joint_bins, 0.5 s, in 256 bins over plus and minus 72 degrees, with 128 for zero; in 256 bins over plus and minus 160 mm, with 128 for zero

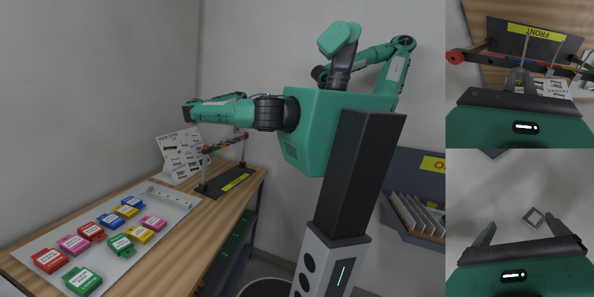R joints 156 34 -121 138 -69 114 -94, 362 -286 551, 25 -78 -58, 25 63 -74, 110. L joints 79 36 -73 97 83 -101 100, 609 169 304, -1 0 -100, -66 75 0, 17. Torso joints 795. Base. Camera -608 604 608, 91 -27 -31, -25 -96 9

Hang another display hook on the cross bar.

128 128 128 128 128 128 128 255 127 128 128 128 127 129 128 0 128 128 128 128
